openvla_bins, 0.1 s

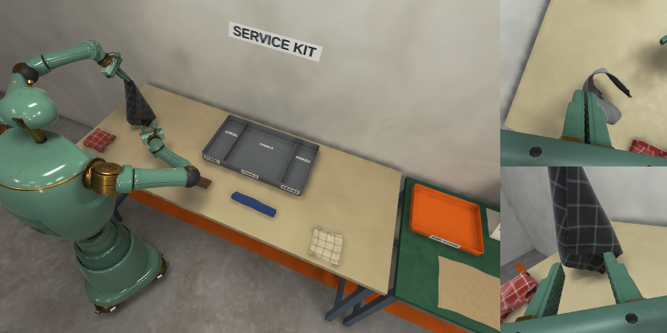R -546 -214 1528, -47 -63 62, 88 -31 36, 47. L -638 -456 1485, 44 40 81, -27 91 -31, 2. Base. Camera 1287, 7 -62 -78

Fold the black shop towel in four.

123 129 126 123 137 136 109 128 128 128 127 126 125 0 128 128 128
